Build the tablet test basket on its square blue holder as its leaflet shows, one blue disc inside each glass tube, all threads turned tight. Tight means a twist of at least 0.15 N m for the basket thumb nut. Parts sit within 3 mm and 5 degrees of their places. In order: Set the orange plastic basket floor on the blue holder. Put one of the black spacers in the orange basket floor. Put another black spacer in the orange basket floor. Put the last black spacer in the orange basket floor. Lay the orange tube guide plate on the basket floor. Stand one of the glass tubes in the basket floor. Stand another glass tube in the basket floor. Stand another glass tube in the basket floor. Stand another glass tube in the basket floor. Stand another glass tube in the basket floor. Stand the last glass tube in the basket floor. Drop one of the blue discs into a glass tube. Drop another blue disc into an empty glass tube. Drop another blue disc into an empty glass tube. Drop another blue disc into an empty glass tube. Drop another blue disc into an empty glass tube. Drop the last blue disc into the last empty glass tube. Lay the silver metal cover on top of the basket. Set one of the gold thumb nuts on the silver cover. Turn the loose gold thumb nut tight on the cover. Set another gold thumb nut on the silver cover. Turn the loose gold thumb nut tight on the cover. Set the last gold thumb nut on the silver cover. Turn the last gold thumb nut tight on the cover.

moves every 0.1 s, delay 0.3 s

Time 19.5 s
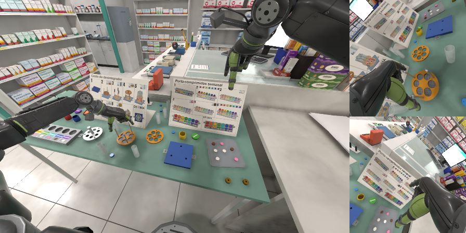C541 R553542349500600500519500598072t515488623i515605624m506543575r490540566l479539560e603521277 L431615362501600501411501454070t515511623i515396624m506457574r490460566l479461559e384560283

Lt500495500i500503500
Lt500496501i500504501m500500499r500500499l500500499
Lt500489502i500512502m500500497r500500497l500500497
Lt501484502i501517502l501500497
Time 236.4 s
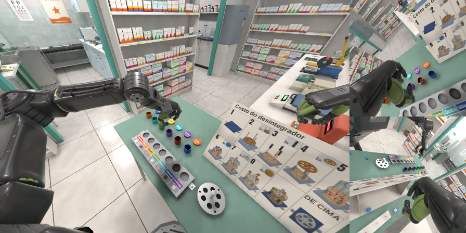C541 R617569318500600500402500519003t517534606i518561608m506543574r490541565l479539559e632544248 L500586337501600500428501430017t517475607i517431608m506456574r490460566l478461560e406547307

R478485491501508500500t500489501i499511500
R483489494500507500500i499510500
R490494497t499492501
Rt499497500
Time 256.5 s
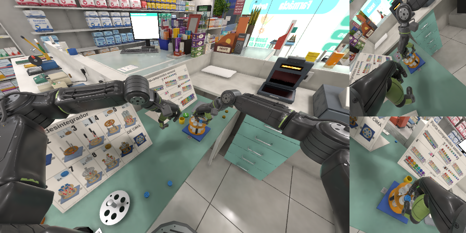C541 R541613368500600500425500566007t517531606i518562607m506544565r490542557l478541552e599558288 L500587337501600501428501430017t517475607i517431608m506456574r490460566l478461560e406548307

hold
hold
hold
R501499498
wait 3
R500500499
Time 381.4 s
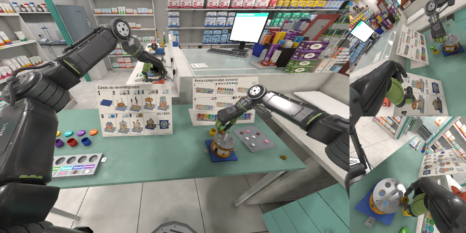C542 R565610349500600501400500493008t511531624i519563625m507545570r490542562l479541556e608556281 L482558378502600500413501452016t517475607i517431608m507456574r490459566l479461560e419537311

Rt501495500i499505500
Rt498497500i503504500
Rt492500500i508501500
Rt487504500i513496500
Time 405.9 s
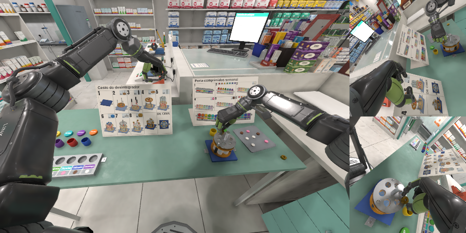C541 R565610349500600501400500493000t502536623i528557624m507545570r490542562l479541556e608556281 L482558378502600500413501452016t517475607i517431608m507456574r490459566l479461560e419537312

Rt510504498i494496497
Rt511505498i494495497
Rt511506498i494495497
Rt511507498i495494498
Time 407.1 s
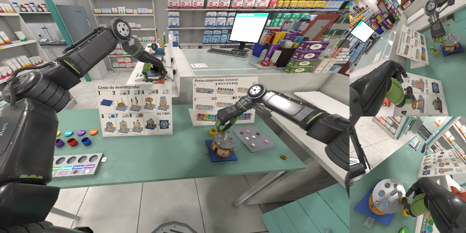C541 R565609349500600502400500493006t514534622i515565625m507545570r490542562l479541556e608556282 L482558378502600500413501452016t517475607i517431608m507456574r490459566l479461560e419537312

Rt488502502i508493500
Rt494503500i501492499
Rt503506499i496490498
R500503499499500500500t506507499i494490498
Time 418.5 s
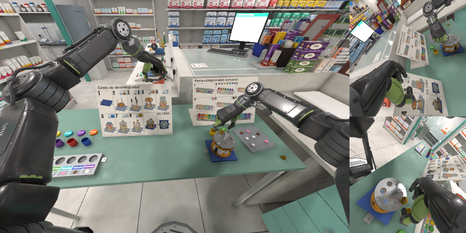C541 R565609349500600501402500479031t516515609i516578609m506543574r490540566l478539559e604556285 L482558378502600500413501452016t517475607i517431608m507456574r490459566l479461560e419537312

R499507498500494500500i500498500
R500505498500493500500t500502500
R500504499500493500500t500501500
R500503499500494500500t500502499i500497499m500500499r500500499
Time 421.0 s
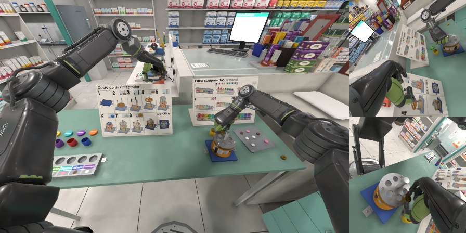C542 R565614349500600501409500459009t518530606i518563608m506544566r490541559l479541553e596560289 L482558378502600500413501452016t517475607i517431608m507456574r490459566l479461560e419537311

R500499498500508500500t500510496i502489495l500501499
R500499498500512500500t501509496m500501499r499501499
R500499498500513500500i502490495
R501500499501513500500r500501499
R501500499501513500500t503511495i502488494r500501499
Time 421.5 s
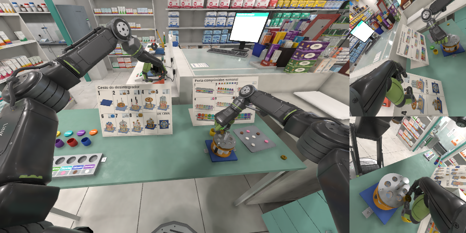C542 R565614349500600501407500464009t517530606i518563608m506545564r490541557l478541551e598558288 L482558378502600500413501452016t517475607i517431608m507456574r490459566l479461560e419537311

R501500498500513500500t503513494i502486493
R500500498500513500500t503515492i502484491
R500500499500511500500t504517491i502483490
R500499499500507501500t505519490i503481489
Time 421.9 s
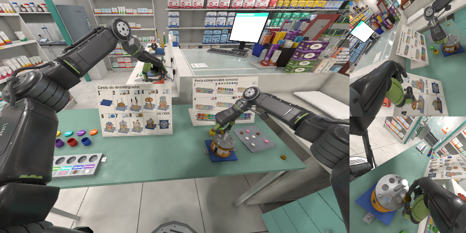C541 R565614350500600501402500483009t516530606i519563608m506546563r490543556l478542551e604558285 L482558378502600500413501452016t517475607i517431608m507456574r490459566l479461560e419537312

R500500498500505500500
R500500497500504500500
R500499498500504500500e501497499
R500500499500504500500
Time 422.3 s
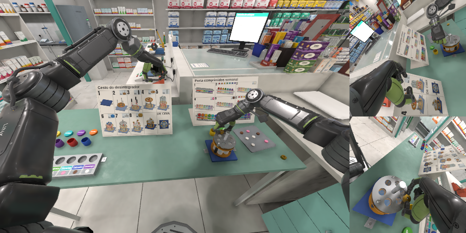C541 R565614350500600501400500498009t517530606i523562608m506546563r490543556l478542551e608558281 L482558378502600500413501452016t517475607i517431608m507456574r490459566l479461560e419537312

R500500499500504500500
R500500499501505500500
R500500499500505500500
R500500499500504500500
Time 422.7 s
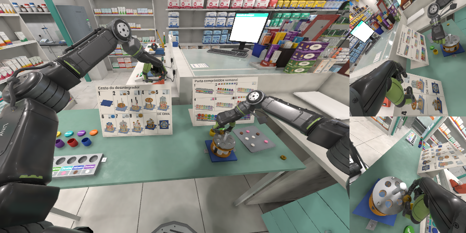C541 R565615349500600501400500504009t515530607i519563608m506546563r490543556l478542551e610558280 L482558378502600500413501452016t517475607i517431608m507456574r490459566l479461560e419538312

R500500499500504500500
R500500499500505500500t507519489
R500500499500505500500
R500499499500500500500
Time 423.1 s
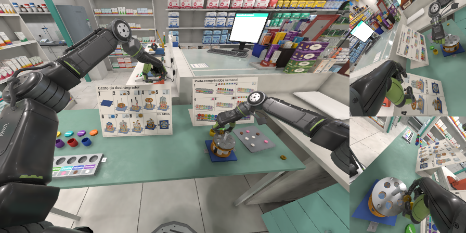C541 R565615349500600501401500510009t515530607i519563608m506546563r490543556l478542551e611558279 L482558378502600500413501452016t517475607i517431608m507456574r490459566l479461560e419538312

hold
R499499498500499500500
hold
hold
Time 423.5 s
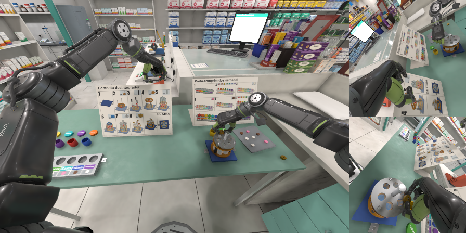C541 R565615350500600501401500514009t516530607i519563608m506546563r490543556l478542551e612558278 L482558378502600500413501452016t517475607i517431608m507456574r490459566l479461560e419538312

R499500498501505500500
R499500499501509500500
R500500499500511500500
R500500499500511500500
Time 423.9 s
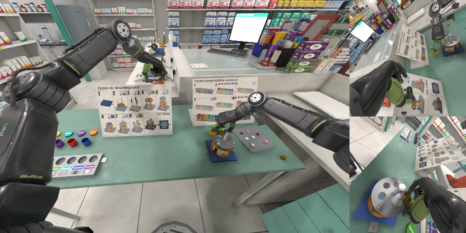C542 R565615349500600501401500514009t516530607i519563608m506546563r490543556l478542551e612558278 L482558378501600500413501452016t517475607i517431608m507456574r490459566l479461560e419538311

R499500499500507500500
hold
Rt507519490
hold
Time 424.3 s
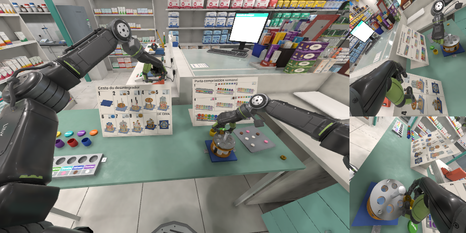C541 R565615350500600501404499528009t516530607i519563608m506546563r490543556l478542551e615557276 L482558378502600500413501452016t517475607i517431608m507456574r490459566l479461560e419538312

Rt506515493i502485491
Rt502505498i500495498
R499500498t499499500i499501500
Rt498496501i498503500
Rt499494500i499505500
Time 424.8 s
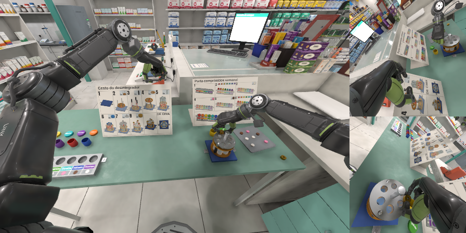C541 R565615350500600501404499529009t517530607i521562608m506546563r490543556l478542551e615557275 L482558378501600500413501452016t517475607i517431608m507456574r490459566l479461560e419538312

Rt501493501i499507499m500499505r500498504l501498503
Rt501497499i498505499m500498507r500499504l500499502
Ri499502500m500498507r500498507l501498505
R500498499t501501499m500500506l500499503
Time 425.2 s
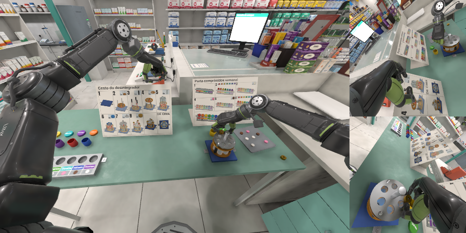C541 R565615349500600501404500529016t515525607i519566608m506546563r490543556l478542551e615557275 L482558378502600500413501452016t517475607i517431608m507456574r490459566l479461560e419538312

R500494499m500500504r500500504
R500488499m500500503r500500502l500500502
R500477499r500500502
R500468499e499483500
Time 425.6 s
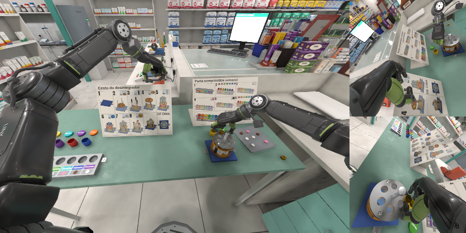C541 R565615349500600501404500529018t516524606i517570608m506544572r490540563l478540556e615557275 L482558378502600500413501452016t517475607i517431608m507456574r490459566l479461560e419538312

R500462499r500500502l500500502
R500462499r500500501
R500475498
Rl501500501
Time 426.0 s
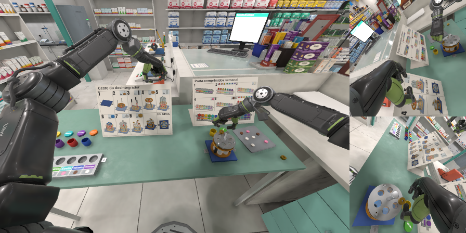C541 R565604349500600501404500529018t517524606i517570608m506543574r490540565l478540558e615553275 L482558378501600500413501452016t517475607i517431608m507456574r490459566l479461560e419538312

hold
hold
R500499499
hold
Rt501498504i499504506
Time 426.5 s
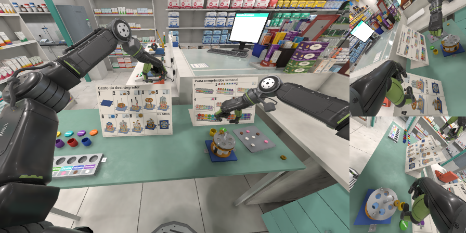C541 R565596349500600501404500529018t517524606i517570608m506543574r490540566l479539560e615548275 L482558378502600500413501452016t517475607i517431608m507456574r490459566l479461560e419538312

Rt501489514i497514515
Rt502476518i497527516
Rt501469512i499529508
Rt499475503
Rt496487498i501508498
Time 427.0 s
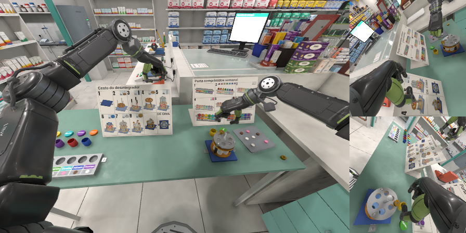C541 R565596349500600501404500529029t518517616i515580620m506543574r490540566l479539560e615548275 L482558378502600500413501452016t517475607i517431608m507456574r490459566l479461560e419538312

hold
hold
Ri500501500
hold
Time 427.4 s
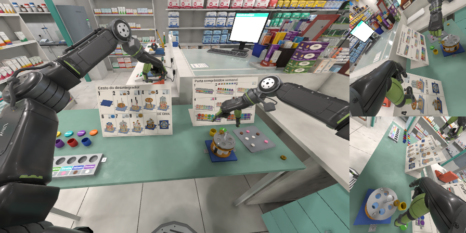C541 R565596349500600501404500529070t516489623i515604624m506543574r490540566l479539560e615548275 L482558378502600500413501452016t517475607i517431608m507456574r490459566l479461560e419538312

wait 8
R507492497500502499500t500510502i500490502
R515488494500505499500t500517502i500481502
R528495490500507500500t500516501
R538508487500509501500t500511500i500488500
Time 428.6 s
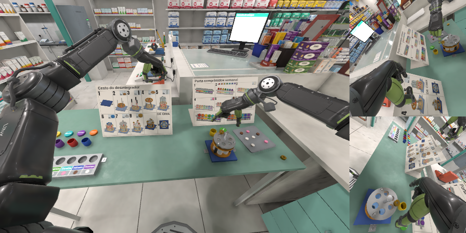C541 R565596349500600501404500529072t515488623i515606623m506543574r490540566l479539560e615548275 L482558378502600500413501452016t517475607i517431608m507456574r490459566l479461560e419538312

R546515485500511500500t500511500i500488500
R548517485500512500500t500514500i500488500
R548517484500512500500t500512500i500490500
R548516484500512500500t501508499i501493499r500500499l500500499
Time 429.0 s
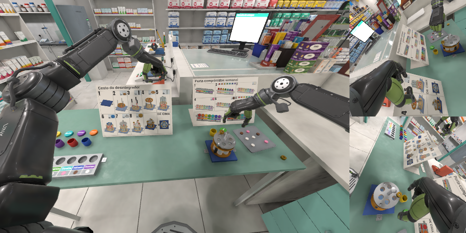C541 R576595346500600501408500538045t515506625i515587625m506543574r490540566l479539560e622549267 L482558378502600500413501452016t517475607i517431608m507456574r490459566l479461560e419538312

R548516484500512500500t501500500i500497500r500499500l500499500
R547517485500512500500t500501500i500496500r500499500
R547517485500512500500t501514497i501485497m500500498r500500498l500500499e509505480
R548518485500512499500t500502500i500501500m500500501r500501500l500501500e508504481
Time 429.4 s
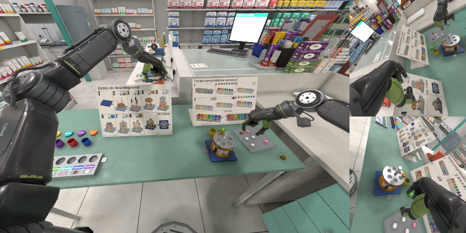C541 R597603340500600501416500554024t515519624i515574625m506543574r490540566l479539559e629553254 L482558378501600500413501452016t517475607i517431608m507456574r490459566l479461560e419538312

R547518485500512499500m500500501e506505484
R546519485500512500500r500500501l500500501e504507486
R544518486500511500500e502507489
R540519488500510500500e501506493
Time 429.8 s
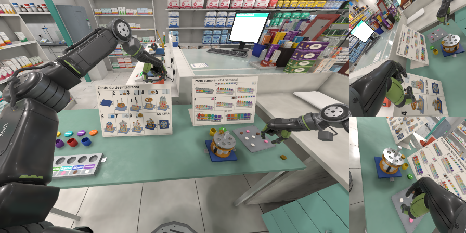C541 R618610334500600501427499568012t516527623i516564624m506543573r490540565l479539559e634555244 L482558378501600500413501452016t517475607i517431608m507456574r490459566l479461560e419537312

R531520491500508499500
R521519493500506499500
R511515496
R504510497500502500500
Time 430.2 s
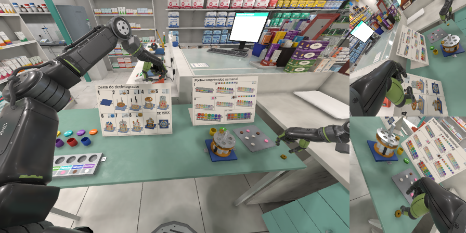C541 R637618328500600501440499580022t515521624i515573625m506543574r490540566l478539560e635557239 L482557378501600500412501452016t517475607i517431608m507456574r490459566l479461560e419537312

R500505499
hold
hold
hold
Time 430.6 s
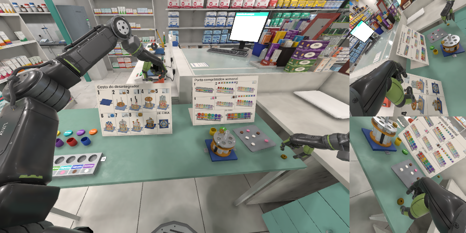C541 R644625326500600501444499583022t515521624i515573625m506543574r490540566l478539560e635559239 L482557378501600500412501452016t517475607i517431608m507456574r490459566l479461560e419537312

hold
R498498499
R497498500
R497498500
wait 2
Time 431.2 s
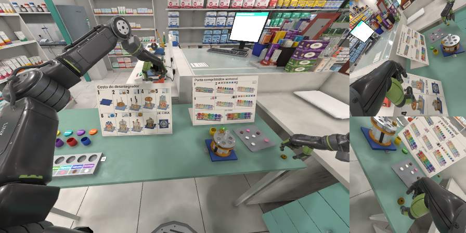C541 R644626326500600501445499583022t515521624i515573625m506543574r490540566l478539560e635560239 L482557378501600500413501452016t517475607i517431608m507456574r490459566l479461560e419537312

hold
R499504499501499499500
R500510499
R499513499
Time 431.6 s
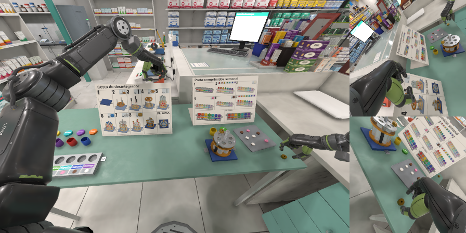C541 R643626326500600501445499583022t515521624i515573625m506543574r490540566l478539560e635560239 L482557378501600500413501452016t517475607i517431608m507456574r490459566l479461560e419537312

R499512499
R499509499
R499506499
R499502499500500500500
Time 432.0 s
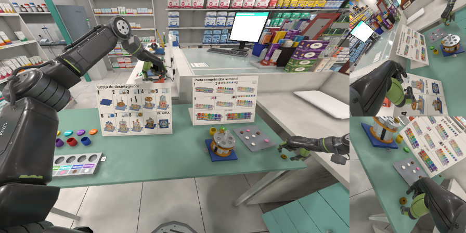C541 R643631326501600501444499583022t515521624i515573625m506543574r490540566l478539560e634561240 L482557378501600500413501452016t517475607i517431608m507456574r490459566l479461560e419537312

hold
hold
Rt500506500i500495500
Ri500489500
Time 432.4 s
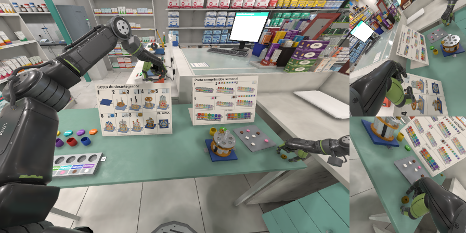C541 R644633326500600501444499583022t515521624i515573625m506543574r490540566l478539560e634563241 L482557378501600500413501452016t517475607i517431608m507456574r490459566l479461560e419537312

hold
Rt500505500i500495500
Rt500504500i500497500
Rt500504500
Rt500502499i500496499
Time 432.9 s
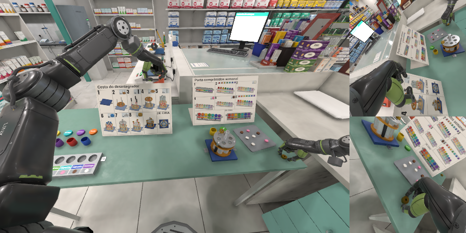C541 R644633326500600501444499583012t515527624i515564625m506543574r490540566l478539560e634563241 L482557378501600500413501452016t517475607i517431608m507456574r490459566l479461560e419537312

Rt500506498i501492498m500500497r500500498l501500498
Rt500507498i501491497r500500497
Rt500509498i501491498m500500497l501501497
Rm500500497r500500497
Rt501509498m500500497r500500497l501500498
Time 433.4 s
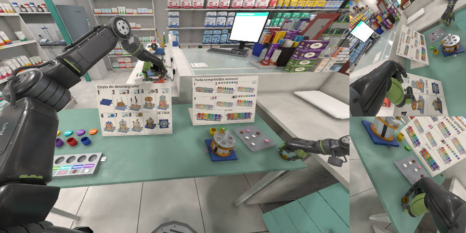C541 R644633326500600501444499583010t515529624i515563625m506543574r490540566l479539559e634563241 L482557378501600500413501452016t517475607i517431608m507456574r490459566l479461560e419537312

Rm500500497r500500497l500500498
hold
Rt501507498m500500497r500500497l500500498
R498497499i501493498m500500497l500501498
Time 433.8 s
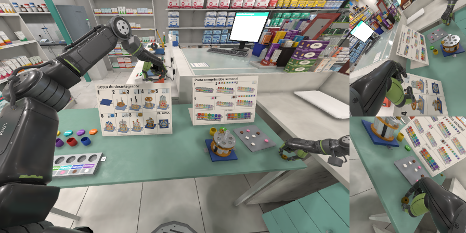C541 R644633326500600501444499583009t515529624i515562626m506544570r490540562l479540556e634563241 L482557378501600500413501452016t517475607i517431608m507456574r490459566l479461560e419537312

R497491499m500500497r500501498l500501498
R494484500500501500500m500501498
R481477501500504500500t501508498m500501498l500501499
R467473501500508500500t501509498i501492497r499501499l500501499
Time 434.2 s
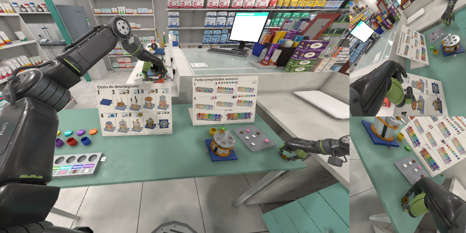C541 R643633326500600501444499583009t515529624i515562626m506544566r490540558l479540553e634563240 L482557378501600500413501452016t517475607i517431608m507456574r490459566l479461560e419537312

R456472502500510500500
R451475502500511500500m500500499r500501499l500500499e503486490
R448476503500511500500i501492498r500501499e501487496
R449477504500511501500e500489503 Le502499501
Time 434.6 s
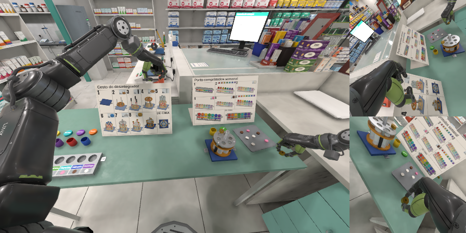C541 R634623327501600501451499587009t515529624i515562625m507545564r490541557l478542552e635559236 L482557378501600500413501452016t517475607i517431608m507456574r490459566l479461560e419537312

R448481505500511501500e498492510
R447482506500511501500e497492515
R447483506500512501500e495490521
R447484506500512500500
